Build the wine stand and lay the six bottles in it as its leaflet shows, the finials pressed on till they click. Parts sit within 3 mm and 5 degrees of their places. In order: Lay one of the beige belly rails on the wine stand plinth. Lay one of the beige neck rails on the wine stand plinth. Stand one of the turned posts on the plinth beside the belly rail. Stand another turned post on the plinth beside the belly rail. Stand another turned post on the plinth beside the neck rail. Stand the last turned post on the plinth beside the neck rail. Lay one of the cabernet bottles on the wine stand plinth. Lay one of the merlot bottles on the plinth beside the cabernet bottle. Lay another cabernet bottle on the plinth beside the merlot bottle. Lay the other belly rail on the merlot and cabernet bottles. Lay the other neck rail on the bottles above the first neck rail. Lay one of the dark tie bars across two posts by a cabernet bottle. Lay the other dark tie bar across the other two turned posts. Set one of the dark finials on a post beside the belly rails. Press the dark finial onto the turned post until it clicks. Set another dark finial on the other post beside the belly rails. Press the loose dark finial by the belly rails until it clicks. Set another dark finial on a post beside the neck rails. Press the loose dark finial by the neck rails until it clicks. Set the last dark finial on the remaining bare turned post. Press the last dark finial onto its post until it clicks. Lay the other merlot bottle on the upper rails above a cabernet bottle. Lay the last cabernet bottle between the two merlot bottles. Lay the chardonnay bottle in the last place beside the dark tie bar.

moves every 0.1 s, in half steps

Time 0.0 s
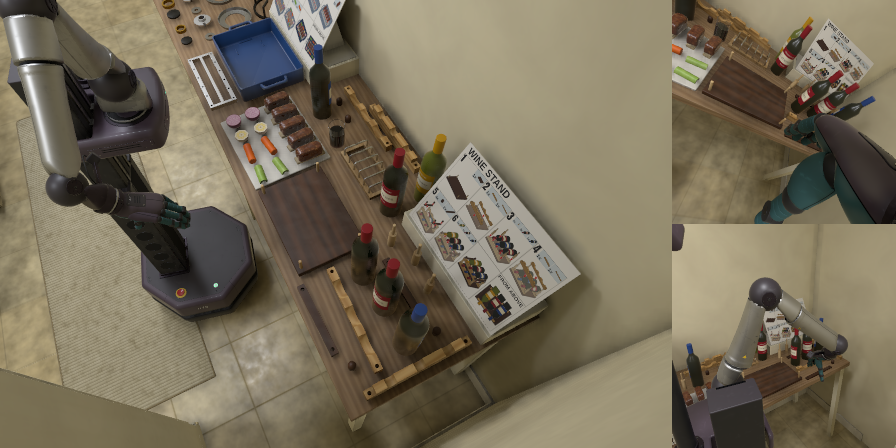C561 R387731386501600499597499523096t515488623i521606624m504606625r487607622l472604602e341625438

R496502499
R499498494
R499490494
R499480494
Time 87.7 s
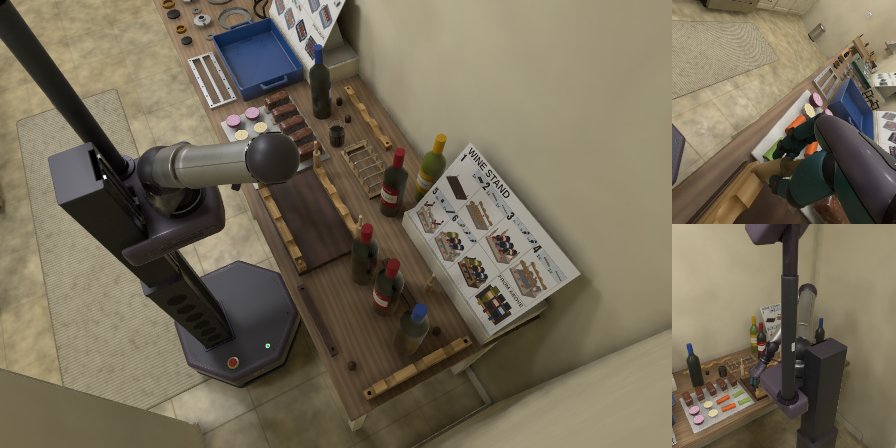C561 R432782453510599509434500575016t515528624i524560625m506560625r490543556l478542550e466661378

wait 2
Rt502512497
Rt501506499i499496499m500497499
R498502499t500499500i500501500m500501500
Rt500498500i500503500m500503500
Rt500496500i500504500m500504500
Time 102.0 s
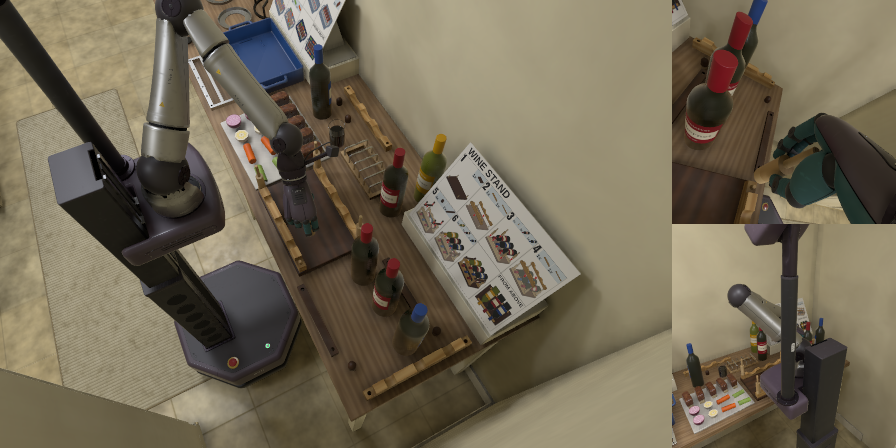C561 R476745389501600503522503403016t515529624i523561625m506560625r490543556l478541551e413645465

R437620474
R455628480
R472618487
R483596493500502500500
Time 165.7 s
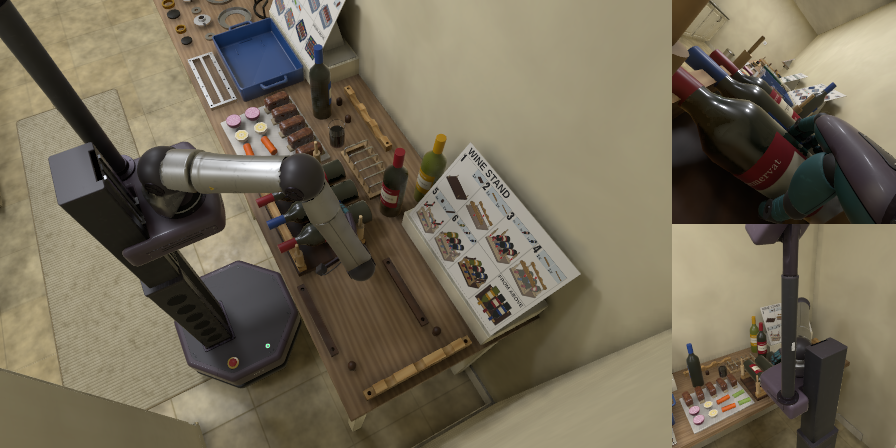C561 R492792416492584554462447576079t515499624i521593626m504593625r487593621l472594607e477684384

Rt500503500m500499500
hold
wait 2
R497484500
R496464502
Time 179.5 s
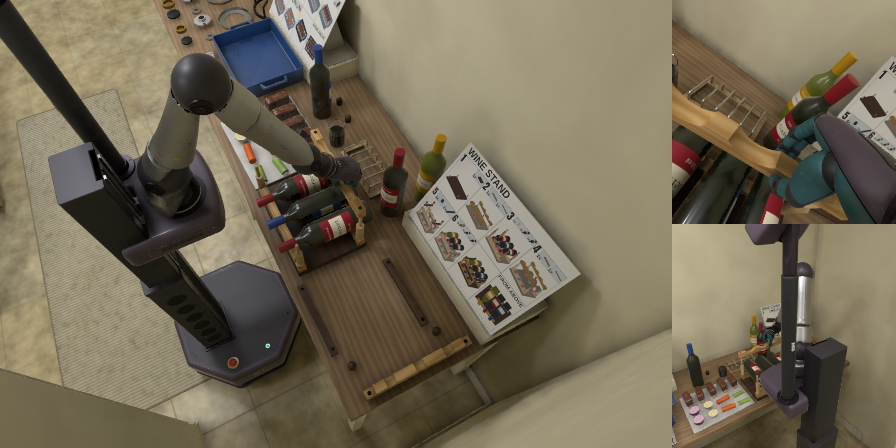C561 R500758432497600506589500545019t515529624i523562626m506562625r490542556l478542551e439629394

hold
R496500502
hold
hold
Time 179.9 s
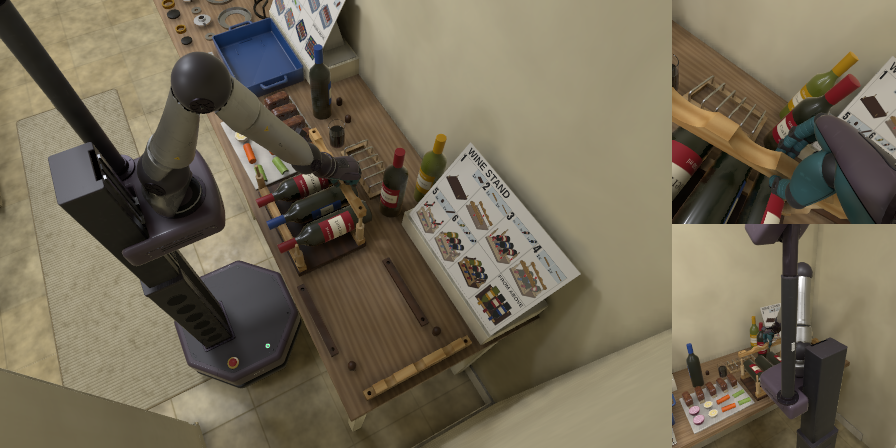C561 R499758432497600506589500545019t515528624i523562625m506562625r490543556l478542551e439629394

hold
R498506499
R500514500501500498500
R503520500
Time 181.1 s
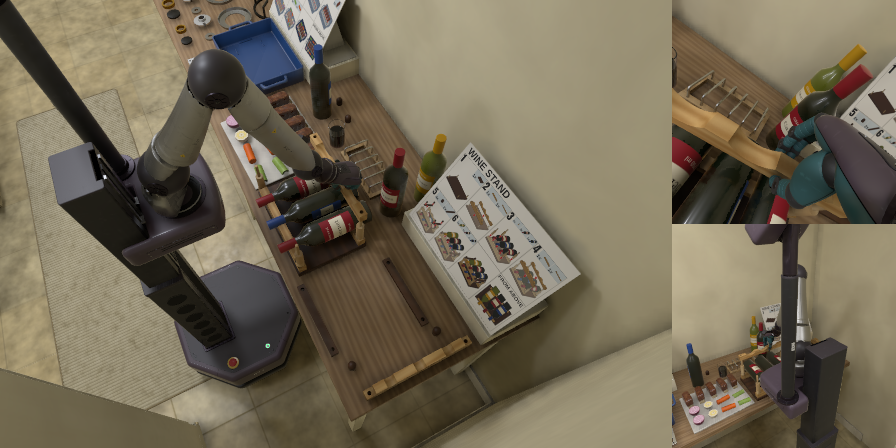C561 R500764432498600506589499545019t515528624i523562625m506562625r490543556l478542551e444632399

hold
R496512499
R496524499
R498536499
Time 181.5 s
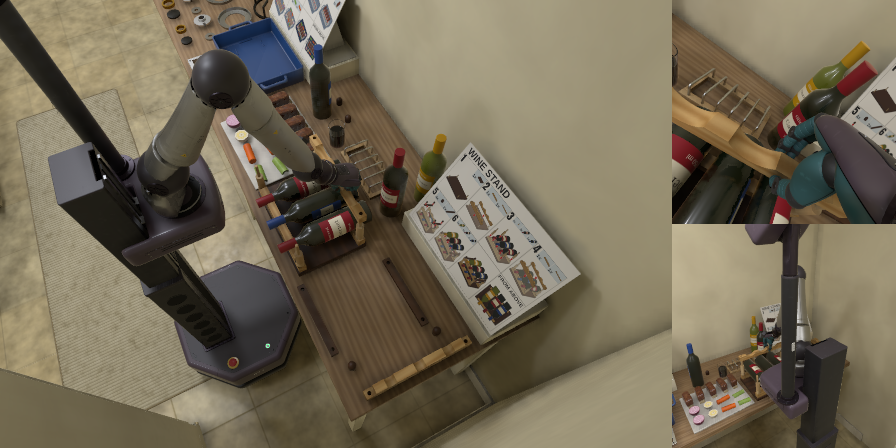C561 R500766432498600506589499545019t515528624i523562625m506562625r490543556l478542551e446633401

R500538500501500498500
R498540499
R498538499
R498534499
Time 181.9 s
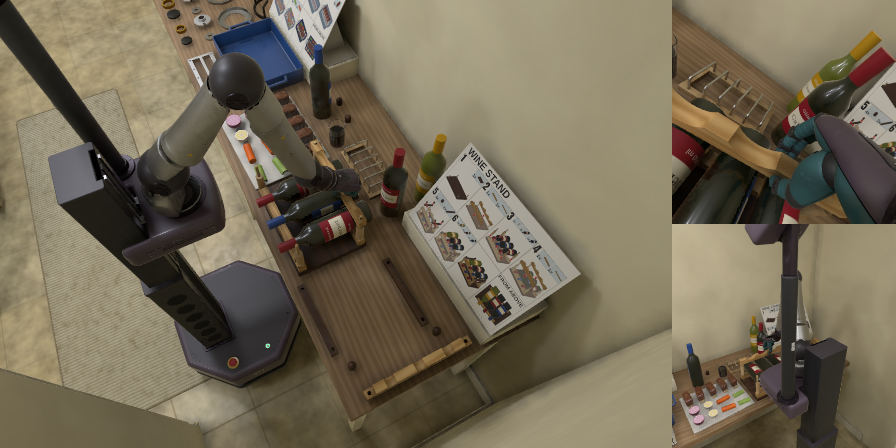C561 R500773433498600507589499545019t515528624i523562625m506562625r490543556l478542551e451638404

R497526498
R498516499
hold
hold
hold
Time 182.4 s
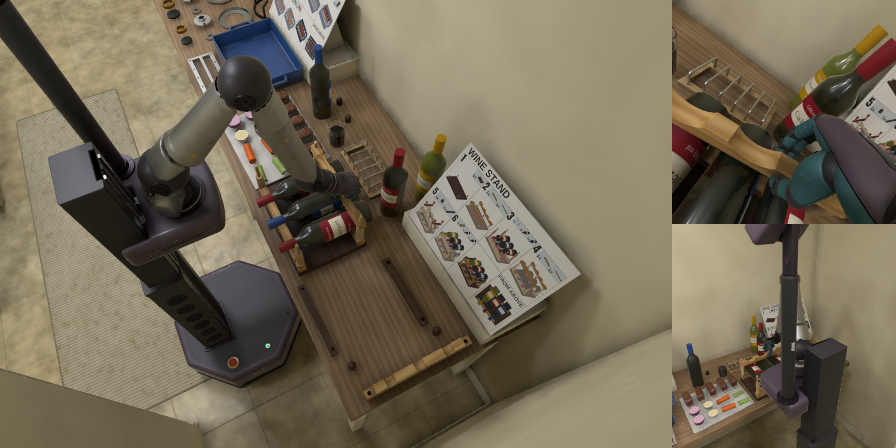C561 R500776432498600507589499545019t515528624i523562625m506562625r490543556l478542551e454640405

Rt502516496i499492498m500493498
Rt501506499i500497499m500497499
Rt500499500i500501500m500501500
Rt500497500i500503500m500503500
Rt500495500i500505500m500505500
Rt500493500i500509500m500510500r500498503l500498504
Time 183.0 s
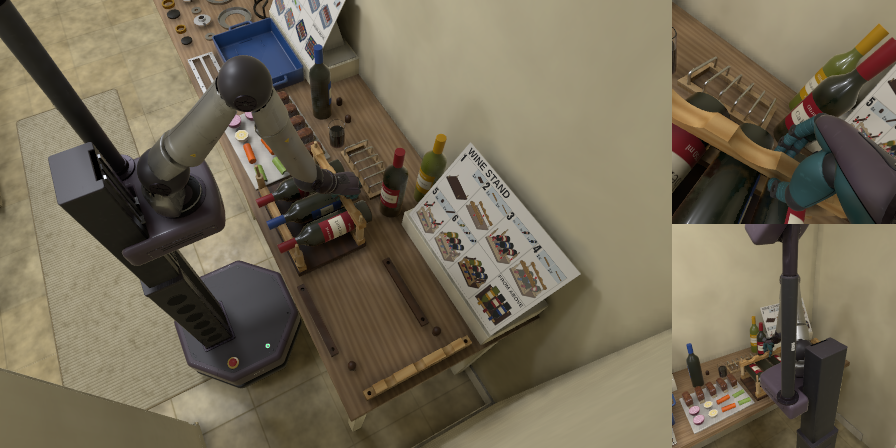C561 R500776432498600507589499545028t515523624i524566625m506566625r490543556l478542551e454640405

Rt500496500i500507500m500508500r500497504l500499503
Rt500499500m500504500r500498506l501498506
Rr500499505l501499504
Rr500500504l500500503
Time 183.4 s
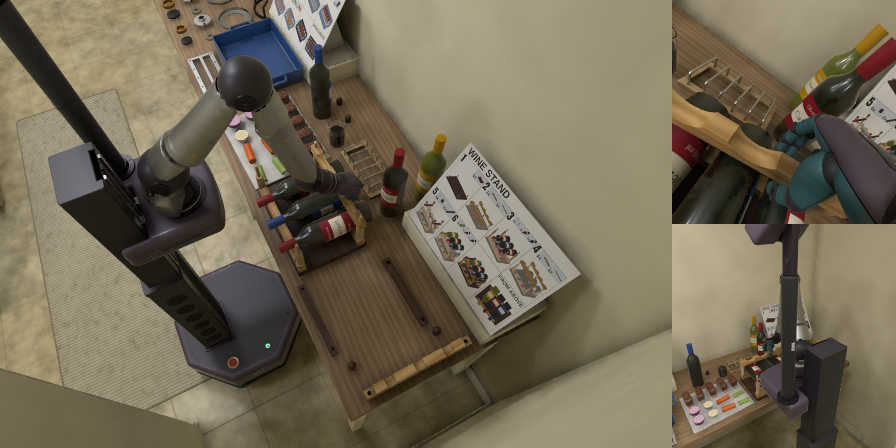C561 R500776432498600507589499545036t515521624i524572625m506572625r490540563l479539557e454640405

Rl500500502
Rr500500502
Rr500500502
Rl501500501
hold
R498488499t500499500i500501500m500501500
R498470499
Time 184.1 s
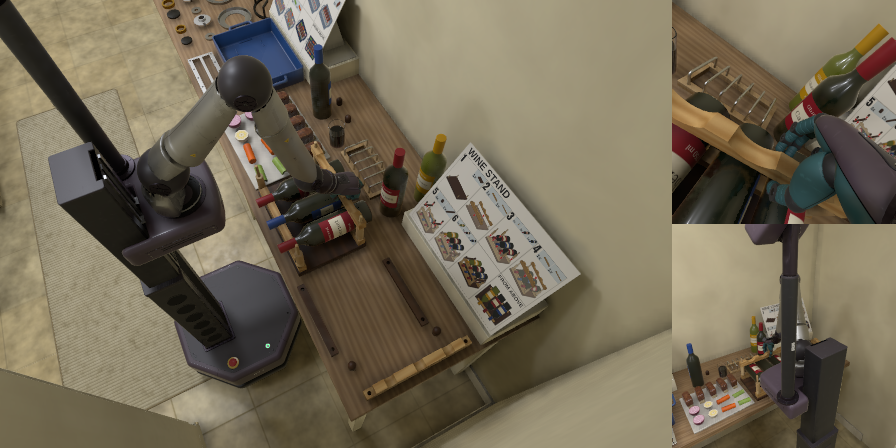C561 R500776432498600507589499545037t515521624i524572625m506573625r490540566l479539559e454640405

R498444496500502500500
R500422490
R511414468498510499500
R524416433498522499500
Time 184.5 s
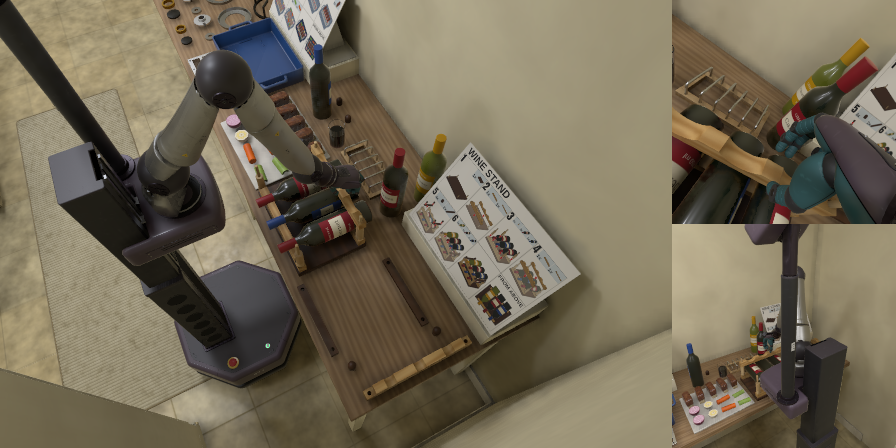C561 R501765431499600507590498543038t515520624i524573625m507573625r490540566l479539559e445633400

R537432401498536499500
R546452380497544498500
R553470370496548499500
R555484367497548500500
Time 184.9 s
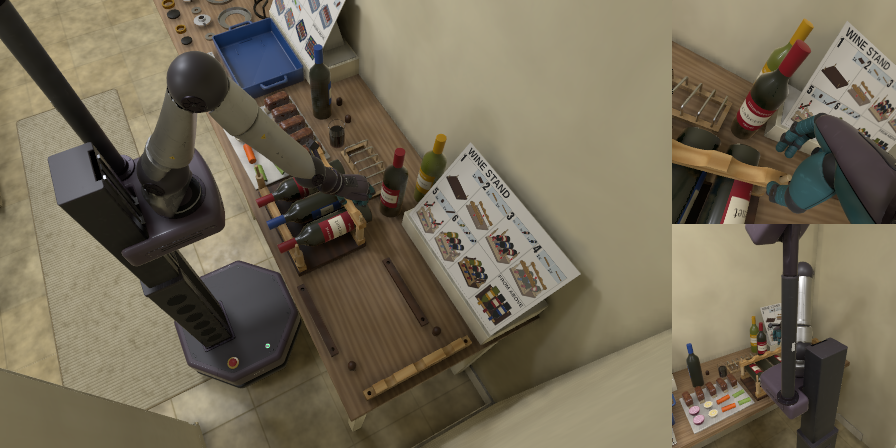C561 R508756413501600505598498522038t515520624i524573625m507573625r490540566l479539559e438629394

R557492364497548500500
R557500364498548503500
R559506365496548505500
R561510366496550505500
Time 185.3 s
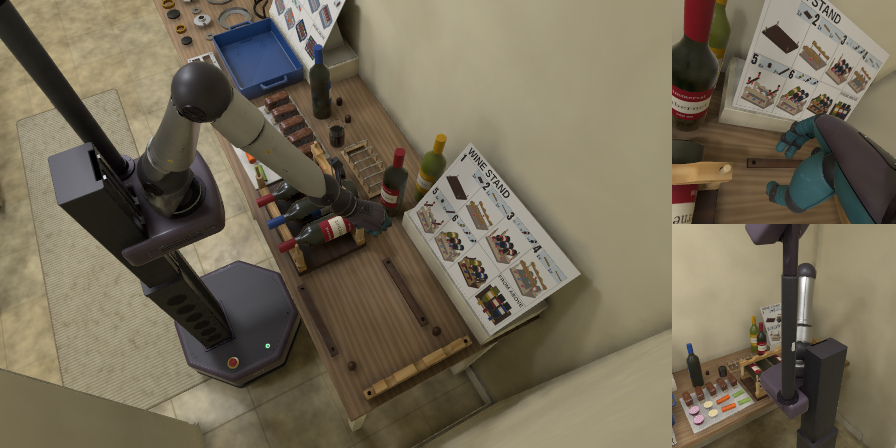C561 R518755391500600504600500495038t515520624i524573625m507573625r490540566l479539559e440631389

R561514366496550505500
R559518368498548506500
R559522368498548506500
R557528368498548503500
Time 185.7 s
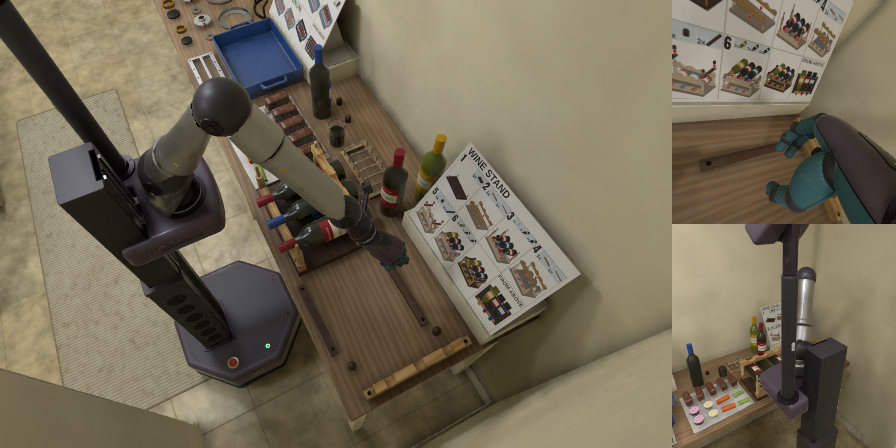C561 R528759369497600503594504467038t515520624i524573625m507573625r490540566l479539559e448637386

R554532368498548503500
R551536369497548500500e564568487
R548542369497550500500e565576486
R545546370496550499500e564584487
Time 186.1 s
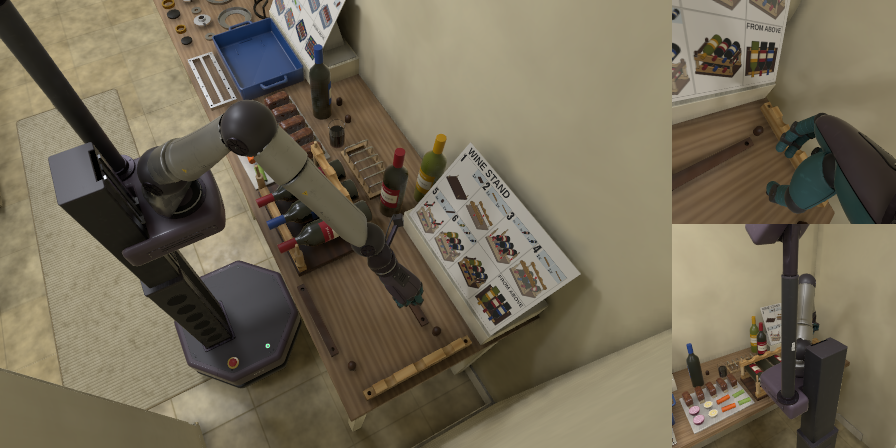C561 R537765347496600504581505442038t515520624i524573625m507573625r490540566l479539559e458648383

R543552373495550496500
R540556373495548496500
R538564377494548495500
R536570383495546496500
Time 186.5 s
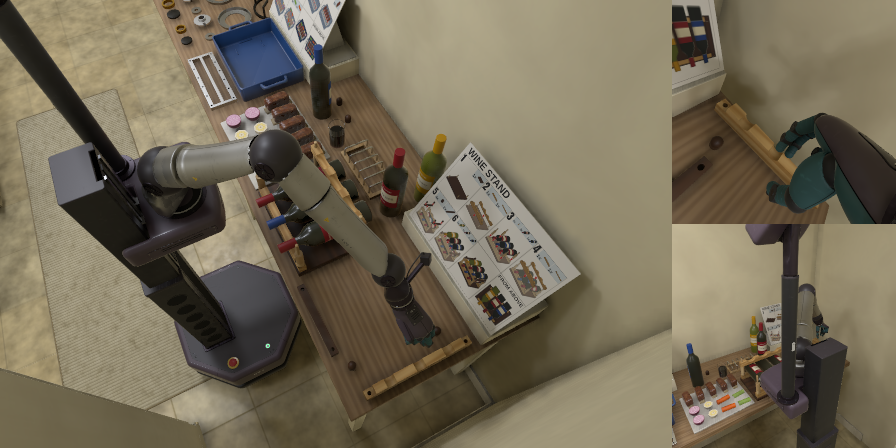C561 R545774326498600503562503422038t515520624i524573625m507573625r490540566l479539559e468664380

R530572401495540496500
R520566428495528496500
R511550458497518498500
R503528482
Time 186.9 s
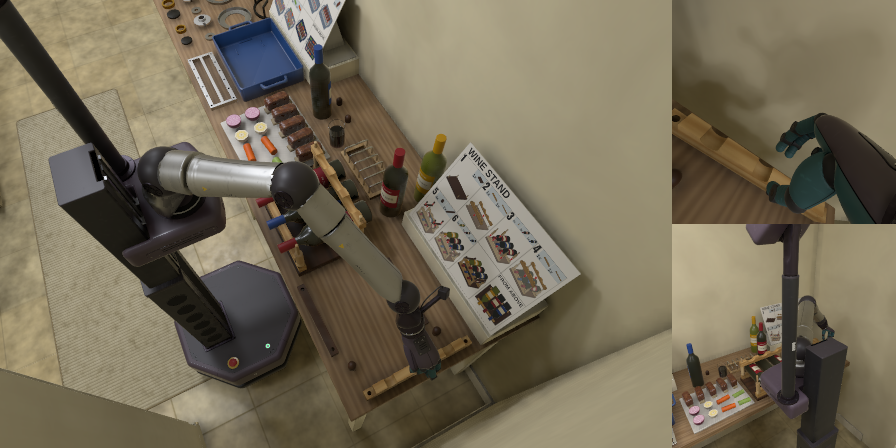C561 R549785312499600501546501411038t515520624i524573625m507573625r490540566l479539559e474682376

hold
R498502499
hold
hold
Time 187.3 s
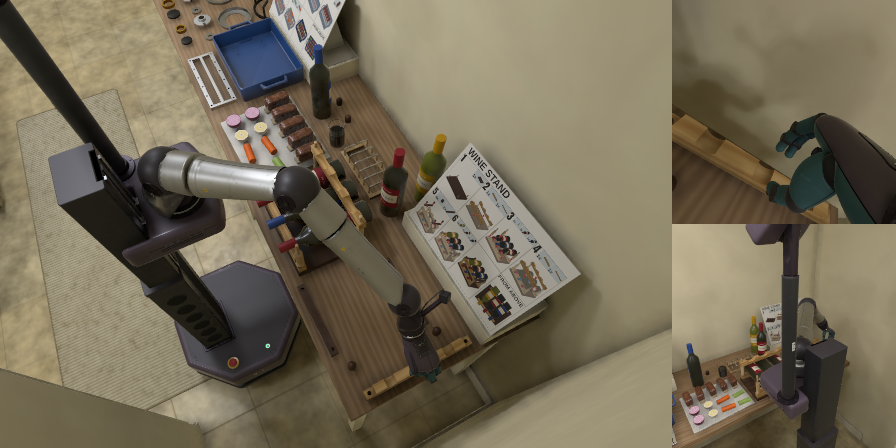C561 R549787311500600501545501411038t515520624i524573625m507573625r490540566l479539559e475684376

R499518502
R499540502498500499500
R499568502
R499580502
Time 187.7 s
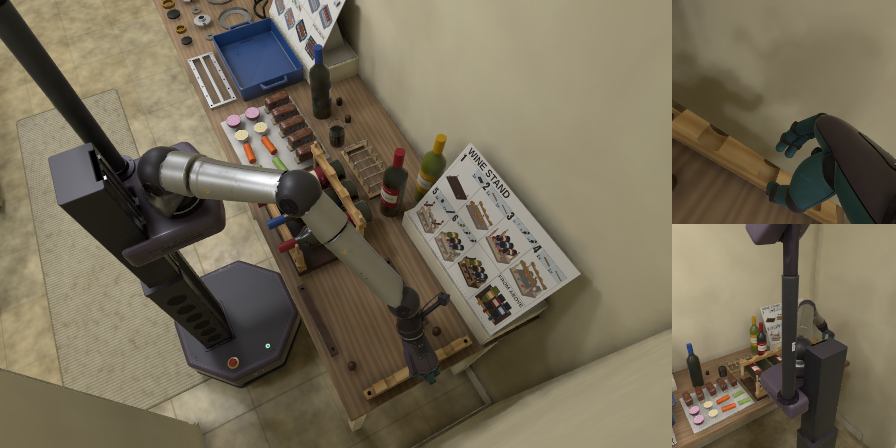C561 R550792311500600500545500411038t515520624i524573625m507573625r490540566l479539559e476688376

R499576502
R499558502
R497534500
hold
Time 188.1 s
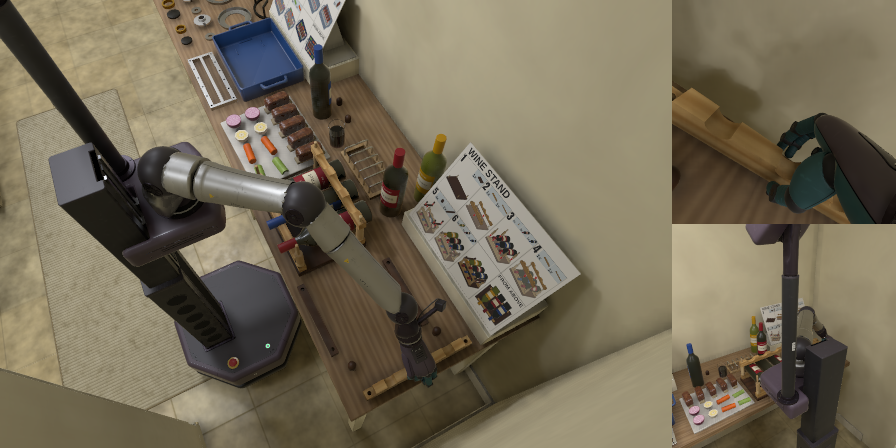C561 R550803311500600500545500411038t515520624i524573625m507573625r490540566l479539559e477698376

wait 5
R499496502
hold
hold
Rt500505500i500495500m500495500
hold
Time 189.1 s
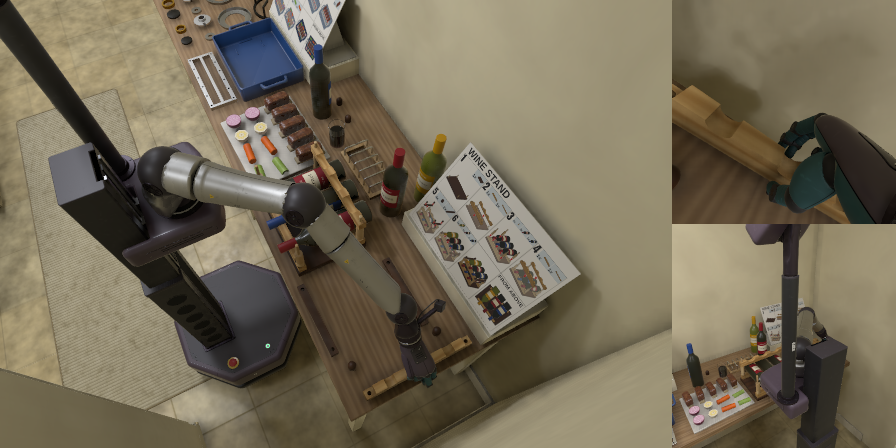C561 R550804311500600500545500411036t515521624i524572625m507572625r490540566l479539559e477698376

Rt500505500i500495500m500495500
Rt500504500i500495500m500495500
Rt500504500i500495500m500495500
Rt500504500i500495500m500495500
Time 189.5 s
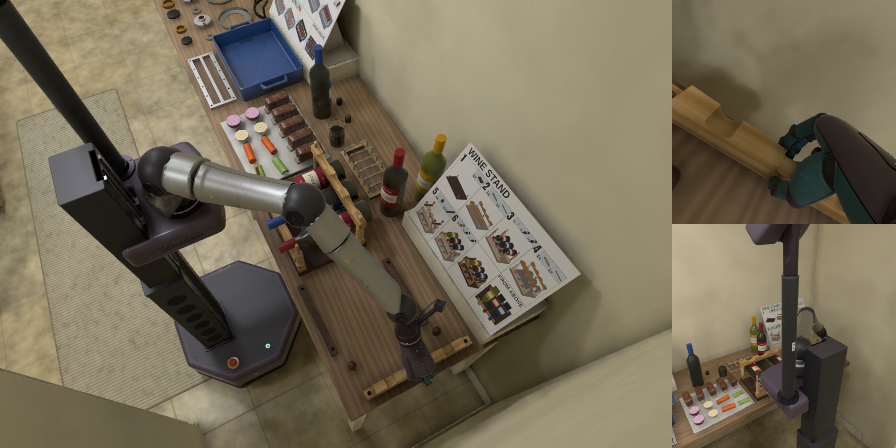C561 R550804311500600500545500411023t515527624i524565625m506565625r490540566l479539559e477698376

Rt500499500i500495500m500495500
Rt500503499i500498499m500498499
Rt501511497i499496498m500496497r500500498l500500499
Rt502519495i499494498m499494497r500500497l500500497
Rt502520494i499492498m499492497r500500497
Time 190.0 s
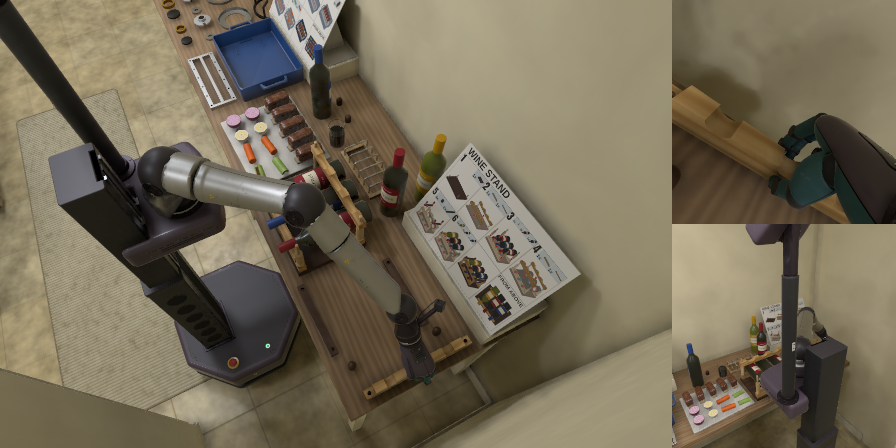C561 R550804311500600500545500411020t515528624i524563625m506563625r490540564l479539558e477698376

R497496500r500500497l501500497
Ri498491497r500500497
Rr500500497l501501498
Rr500500497l500500498
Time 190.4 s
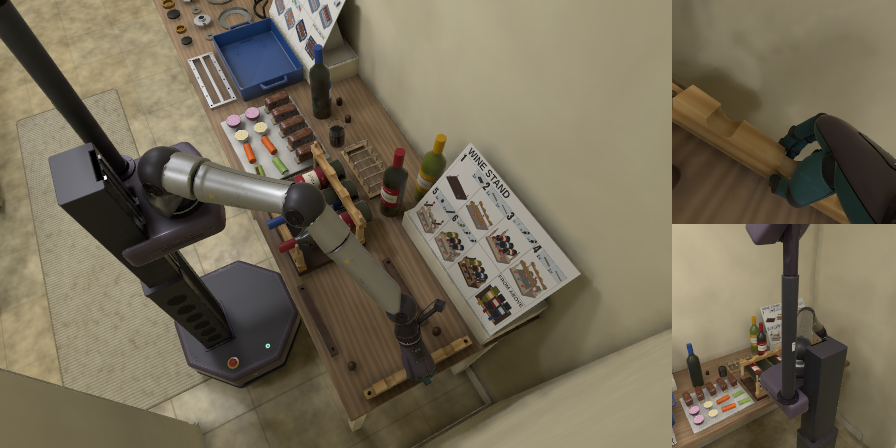C561 R550804311500600500545500411019t515529624i523563625m506563625r490540560l479540554e477698376

hold
R497494500r500501497l500500498
R497480500
R496462502
R494442505t501517495r499501499l500501499
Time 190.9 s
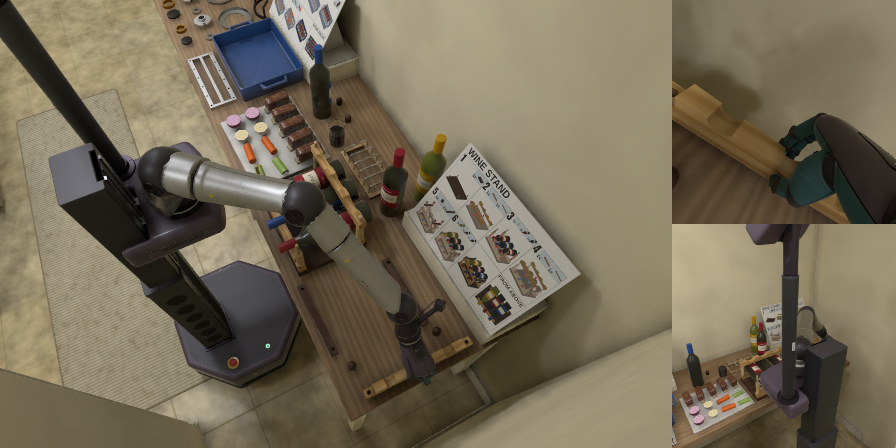C561 R550802311500600500545500411019t515529624i523563625m506563625r490541557l479540552e477696376

R484430508500502500500
R462418522500510500500
R436412537500518500500r500501499l500501499e490392557
R414414554500524500500e487386579
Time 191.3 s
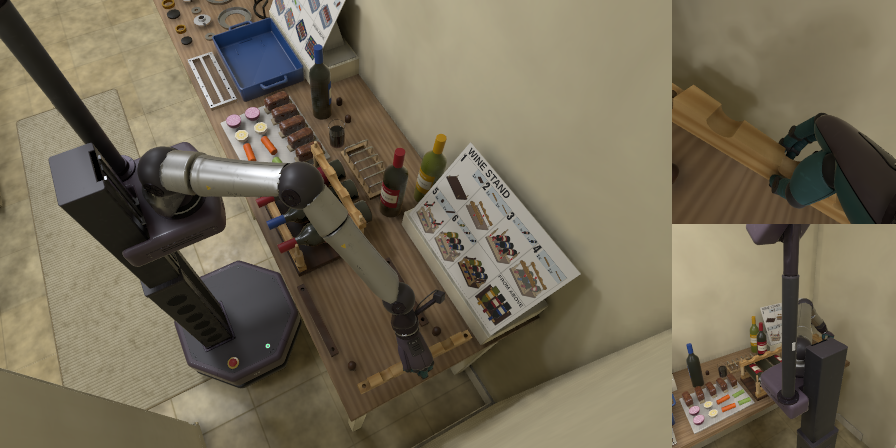C561 R545790314501600500541500409019t515529624i523563625m506563625r490542556l478541551e476683381

R399418560498528499500e483394591
R394424564497530500500
R390428566499532502500
R391432569499534502500
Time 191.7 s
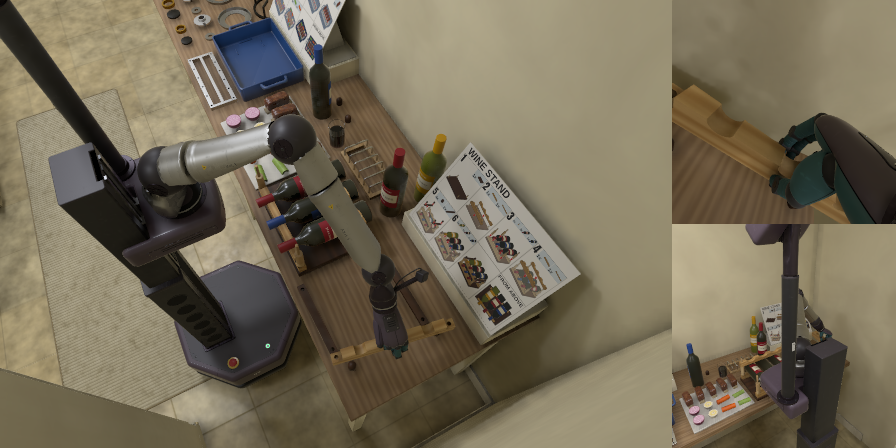C561 R529777324501600498526498403019t515529624i523563625m506563625r490542556l478542551e473666397

R391434571499534502500
R395434577499536502500
R398434582499536502500
R402436587499538502500
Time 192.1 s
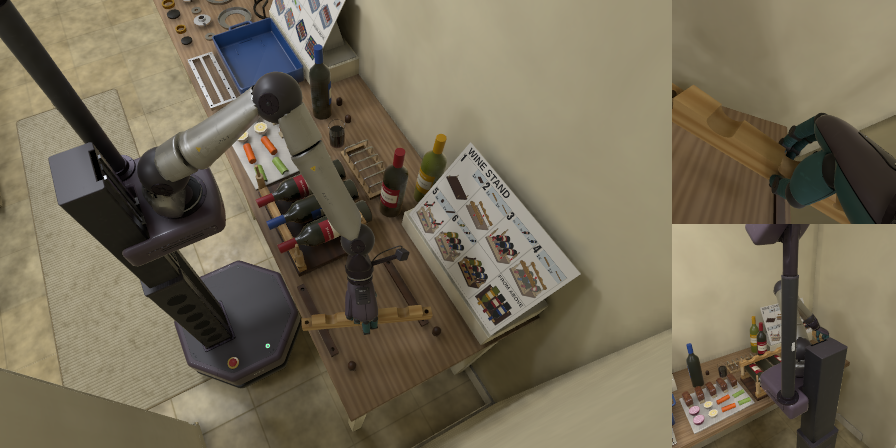C561 R512766336501600498506498400019t515529624i523563625m506563625r490542556l478542551e465654414

R407438590498538503500
R414438598498540503500e433450582
R420440603498542506500
R425440609498544506500
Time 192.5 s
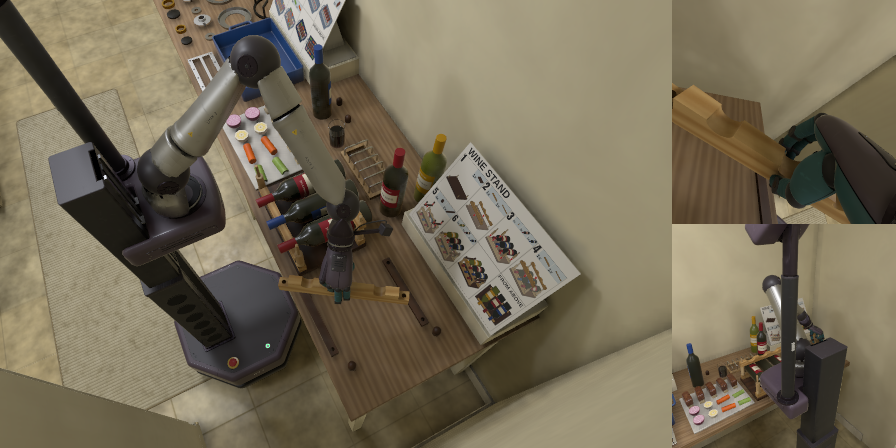C561 R498756352499600496484496401019t514529624i523563625m506563625r490542556l478542551e454646428

R430444613498544506500
R432446614498544506500
R432452617498544506500
R430458617499546504500
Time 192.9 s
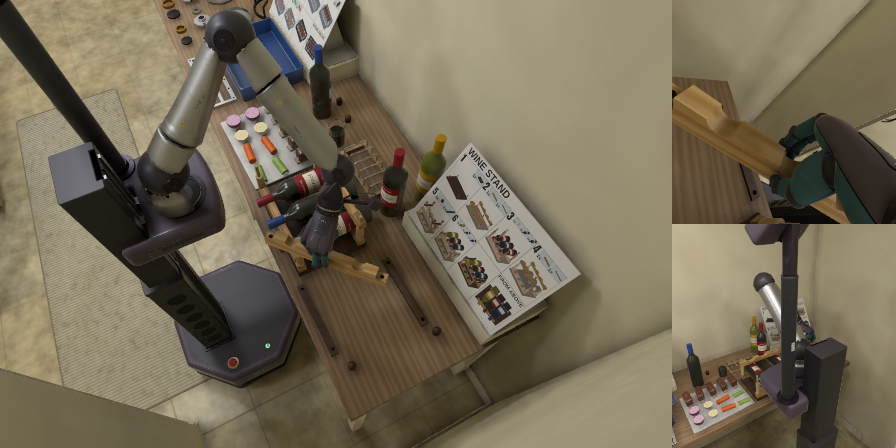C561 R486748370496600496461494408019t514529624i523563625m506563625r490542556l478542551e442640439

R425464616500546503500
R422470614500546500500e434472523
R418476613501546498500e434472516
R414486611501548498500e435474512
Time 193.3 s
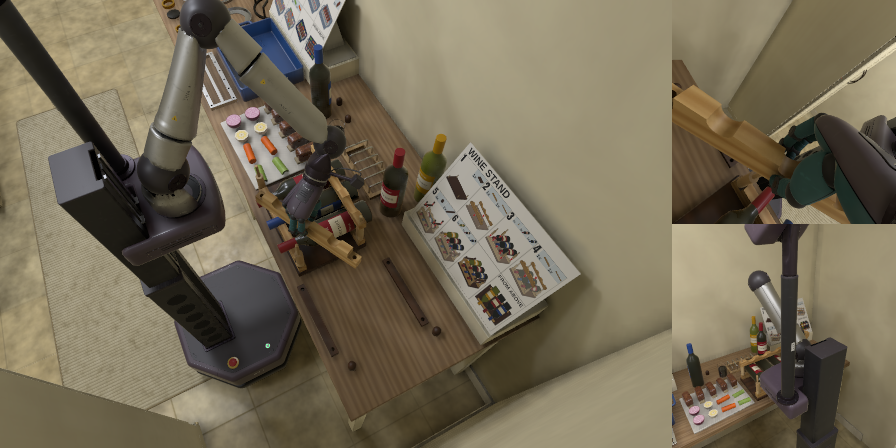C561 R474742389495600497438494422019t514529624i523563625m506563625r490542556l478542551e431635444

R410494610502548497500
R407504608504546495500
R406514605504544495500
R413534595504542495500
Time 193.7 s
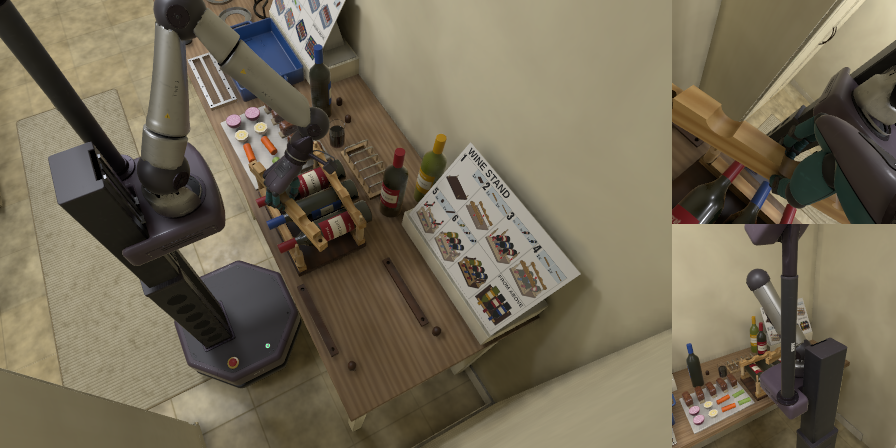C561 R459743408498600499420498440019t514529624i523563625m506563625r490542556l478542551e420631445

R424552583504536495500
R449562557502526497500
R472558529
R489540509
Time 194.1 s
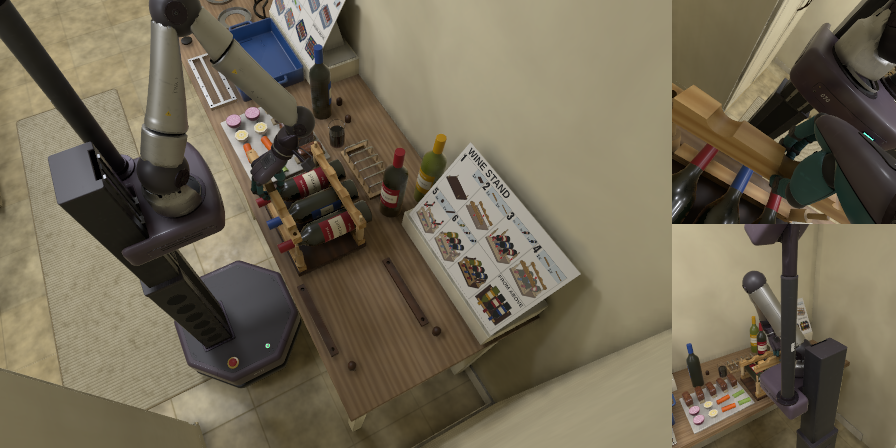C561 R450752419500600499411500454019t514529624i523563625m506563625r490542556l478542551e418634449

hold
R497506498
hold
hold
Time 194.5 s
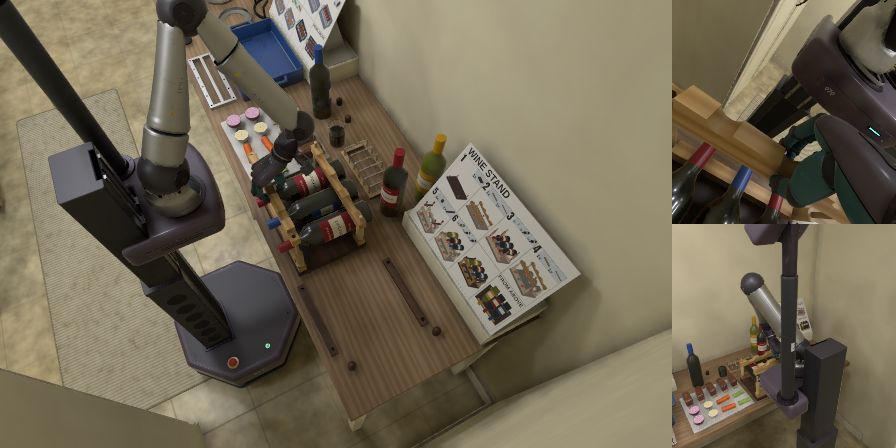C561 R449755419500600500411500455019t514529624i523563625m506563625r490542556l478542551e419635451

hold
hold
hold
R502500494
hold
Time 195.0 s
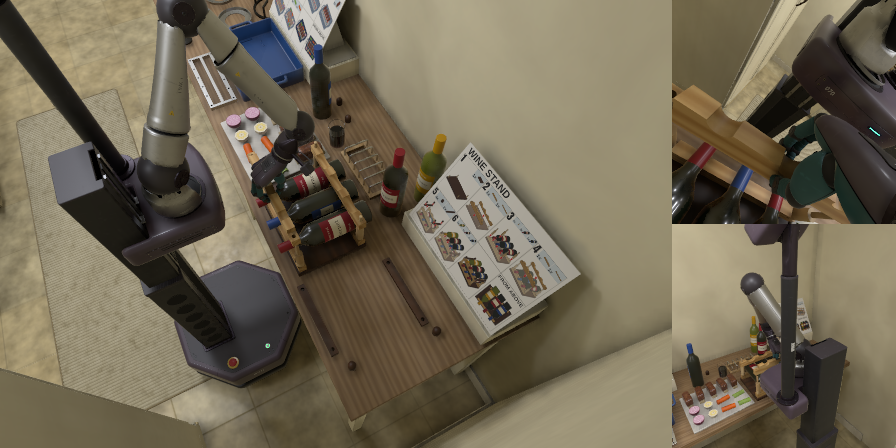C561 R449755419500600500411500455019t514529624i523563625m506563625r490542556l478542551e420635451

hold
hold
hold
R500506497
R501514496500500503500
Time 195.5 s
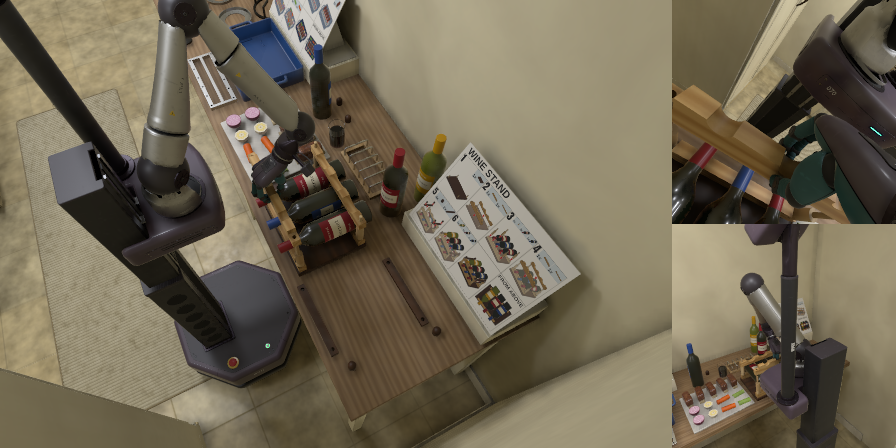C561 R450756419500600500411500455019t514529624i523563625m506563625r490542556l478542551e420635451

R502518497
R502518497499502504500
R501516496
R499512494
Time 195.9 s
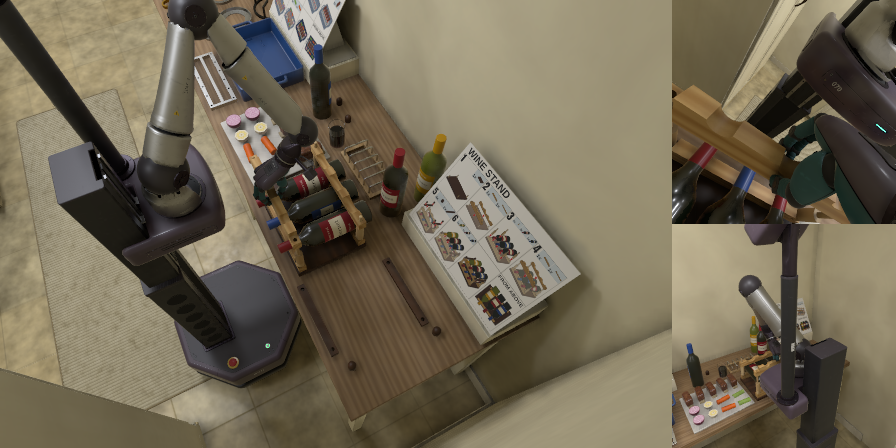C561 R450759419498600499410498455019t514529624i523563625m506563625r490542556l478542551e424638453

R500510497
R500508497
R500506497
hold
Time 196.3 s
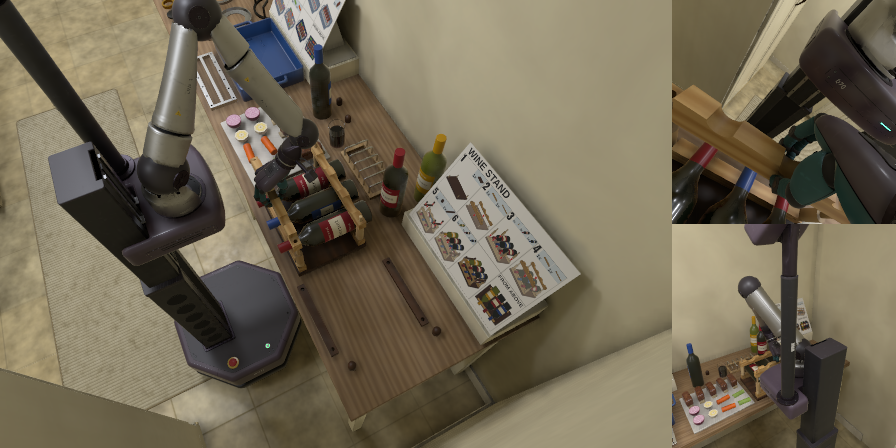C561 R450761419498600499410498456019t514529624i523563625m506563625r490542556l478542551e425640454

hold
hold
R497510498
R497522498501498498500
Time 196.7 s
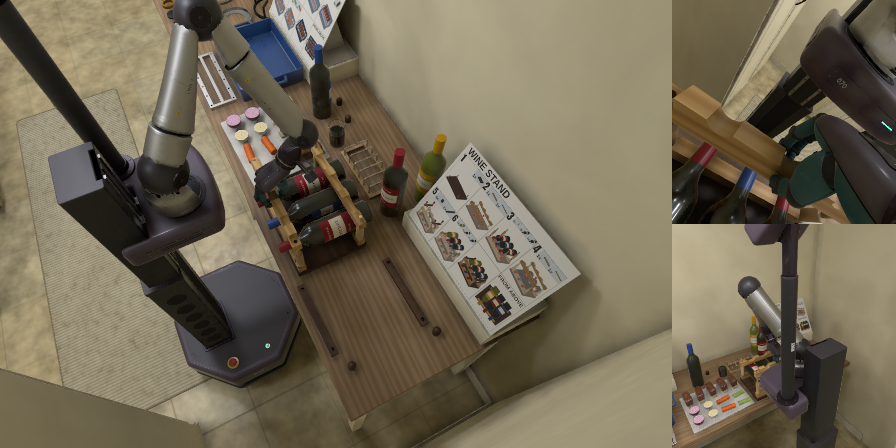C561 R450761419498600500410498456019t514529624i523563625m506563625r490542556l478542551e425640454

R498534499
R500538497
R500540497
R500538497
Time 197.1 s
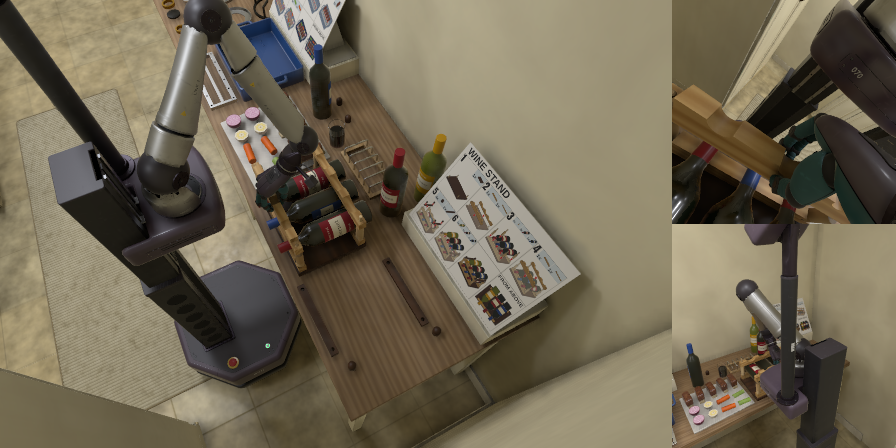C561 R450768419498600500411498455019t514529624i523563625m506563625r490542556l478542551e429644457

R500532497
R498526499
Rt500517495m500491496r500501500
hold
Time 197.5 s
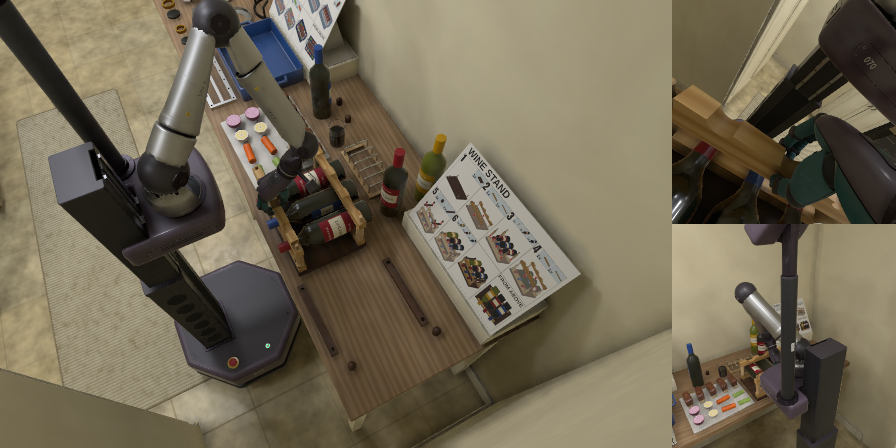C561 R450772419498600500411498455019t514529624i523563625m506563625r490543556l478542551e432648459

R500500497
hold
hold
R500500497t500509498i500495499m500495498
Rt501500500i500499500m500499500
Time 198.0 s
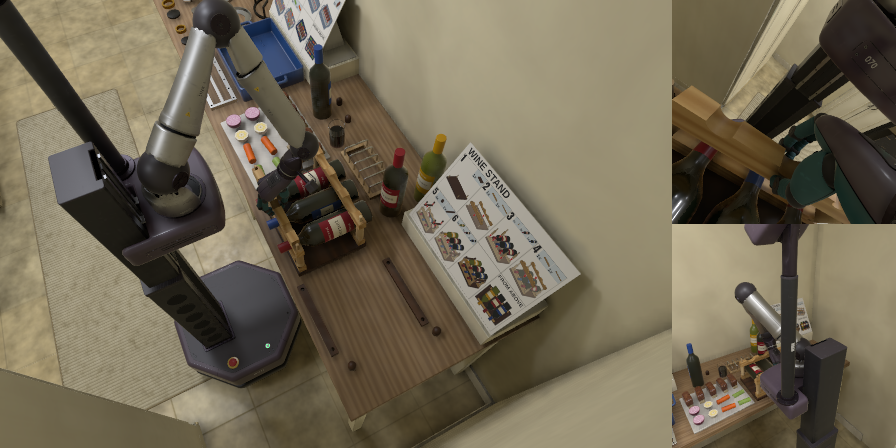C561 R450773419499600500411499455019t514528624i523563625m507563625r490543556l478542551e432648459

Rt500498500i500502500m500502500
Rt500496500i499504500m500504500
Rt500493500i500509500m500509500r500499502l500499501
Rt500495500r500500504l501498505
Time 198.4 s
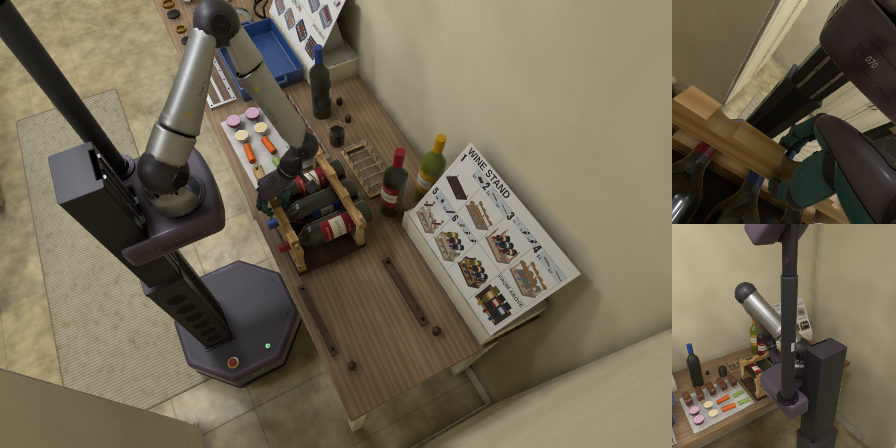C561 R450773419499600500411499455029t514524624i523568625m507568625r490543557l478541551e432648459

R500498497498500499500r500499504l500499504
Rt501500500i500501500r500497504l501498504
Rr500498504l500499504
Rr500499505l501500504
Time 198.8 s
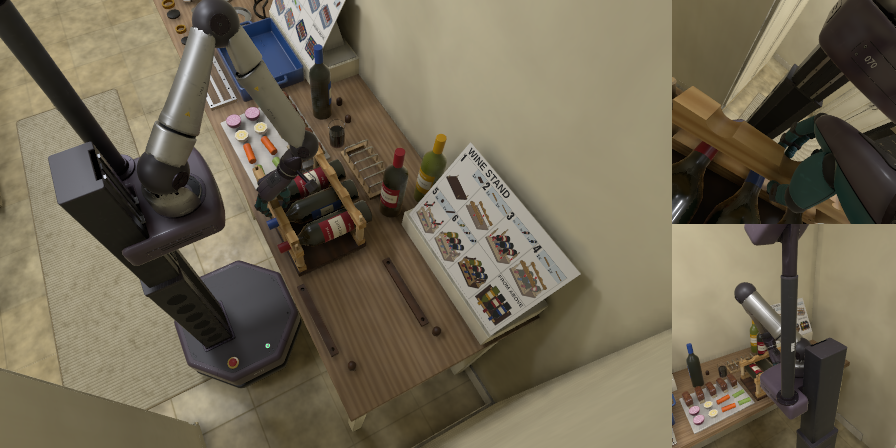C561 R450772419499600499411499455036t515521624i523572625m507573625r490540562l479539557e432648459

hold
hold
R498482496t500499500i500501500m500501500
R498464496
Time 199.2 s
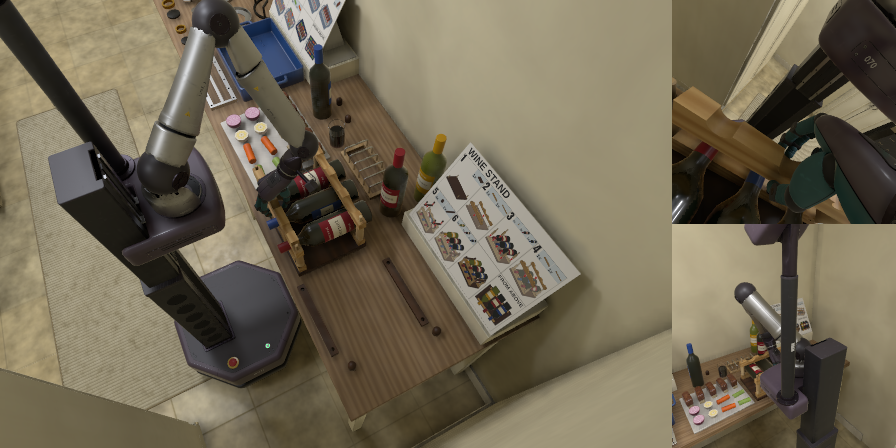C561 R450772419499600499411499455036t515521624i523572625m507573626r490540566l479539559e432648459

R500440493
R507428483
R526426457
R545432429502502501500
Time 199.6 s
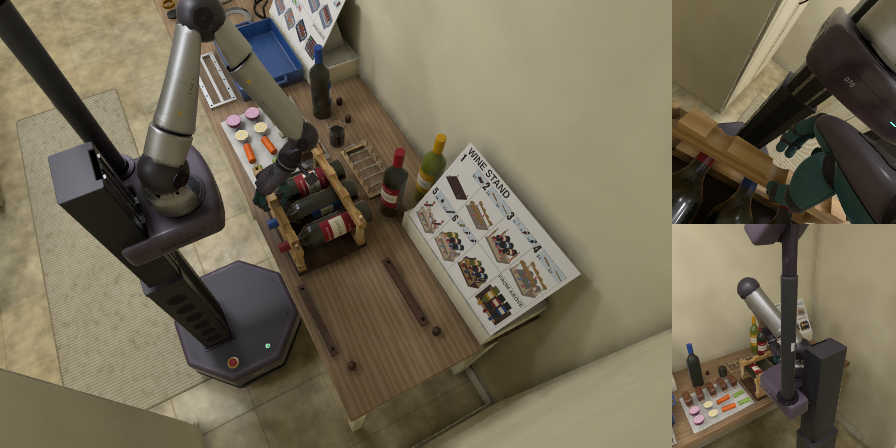C561 R451761416499600499411499455038t515521624i523573625m507574626r490540566l479539559e426641454

R558446404
R560460390
R556478380499500502500
R547494374
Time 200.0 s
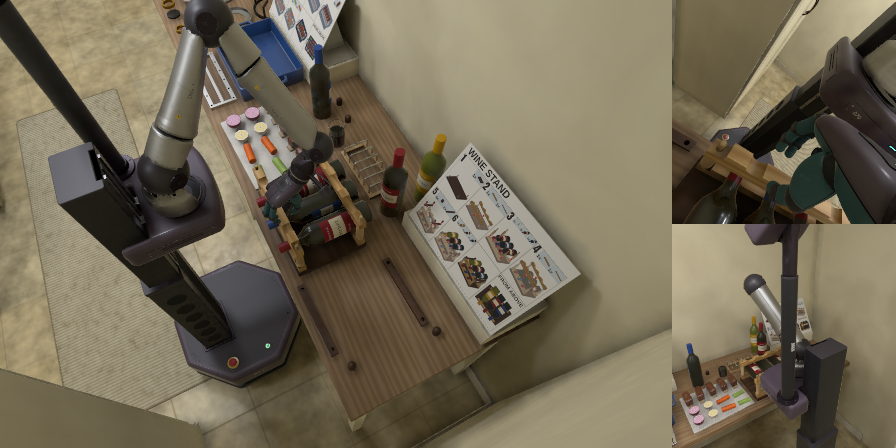C561 R461754400498600500410499456038t515521624i523573625m507574626r490540566l479539559e434640448

R541514372498498499500
R539528372
R536544375e592546448
R536554380498498499500
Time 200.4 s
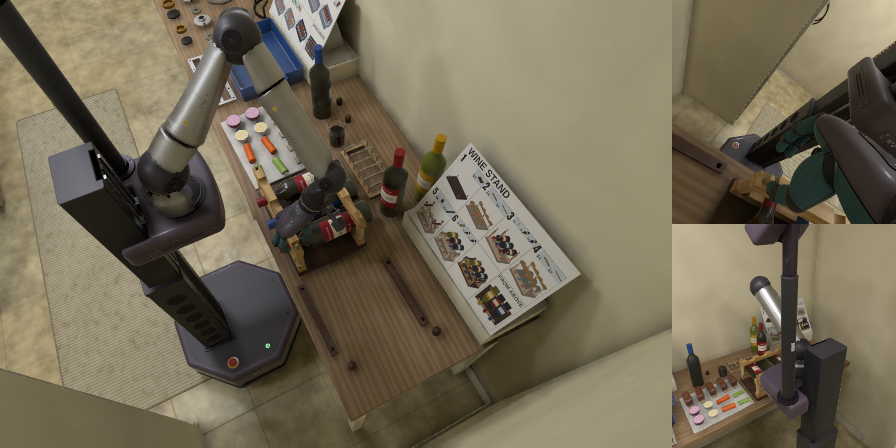C561 R468758379499600500411499455038t515521624i523573625m507574626r490540566l479539559e448646441

R535564384
R536572390500498497500
R534580396
R532586402
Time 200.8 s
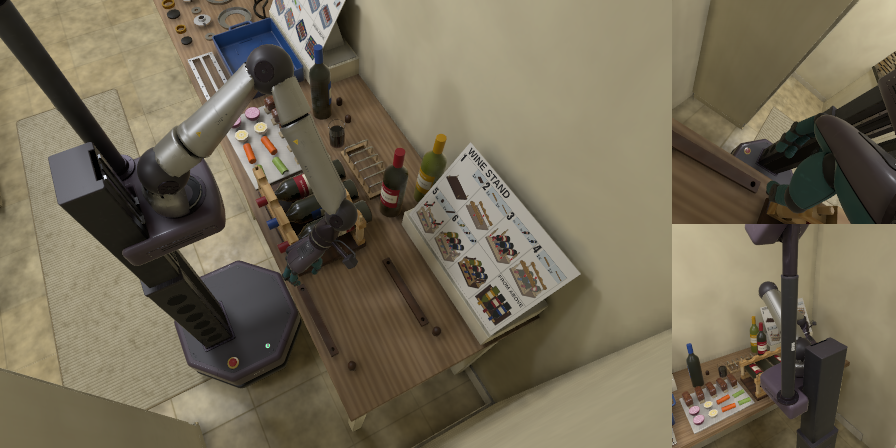C561 R475769361499600500411499454038t515521624i523573625m507574626r490540566l479539559e463657430

R528592411
R524596423501500498500
R516586445
R509570467
